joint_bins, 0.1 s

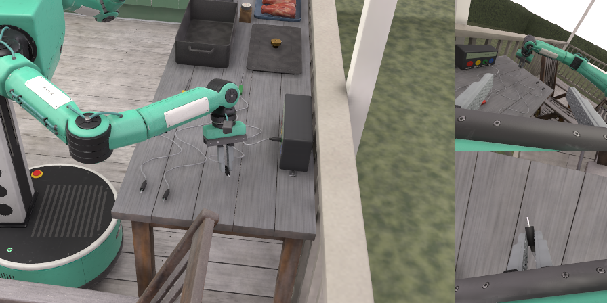R joints 86 49 -87 85 -112 98 -71, 679 -410 76, 8 -34 -94, -96 -26 1, 11. L joints 28 52 1 136 -75 53 1, 453 177 328, 37 -93 -8, -89 -38 25, 110. Torso joints 531. Base. Camera 598 -1526 1054, 6 77 -64, 100 -3 5

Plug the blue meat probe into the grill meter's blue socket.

129 125 128 127 127 125 116 0 128 128 128 128 128 128 128 255 128 128 128 128
